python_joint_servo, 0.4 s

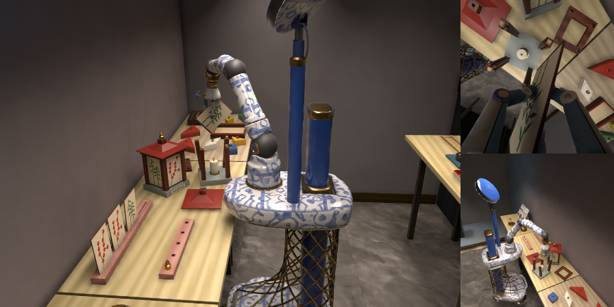R joints 42 27 -23 77 14 75 12, 346 -428 334, 6 -1 -100, 20 -98 2, 0, tips 0 -8 144, 5 5 145, -4 6 145. Torso joints 577. Base. Camera 6 1474 920, 12 -91 -39, -99 -12 -3
arm.servo_j([0.733, 0.480, -0.404, 1.347, 0.242, 1.316, 0.217])
arm.gripper.move(0.000)
arm.move_thumb(0.000, -0.008, 0.144)
arm.move_index(0.005, 0.005, 0.145)
arm.move_middle(-0.004, 0.006, 0.145)
torso.move(0.577)
base.move(0.000, 0.000, 0.000)

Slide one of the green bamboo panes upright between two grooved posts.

arm.servo_j([0.734, 0.481, -0.404, 1.336, 0.241, 1.329, 0.219])
arm.gripper.move(0.036)
arm.move_thumb(0.000, 0.018, 0.125)
arm.move_index(-0.027, -0.015, 0.113)
arm.move_middle(0.026, -0.015, 0.114)
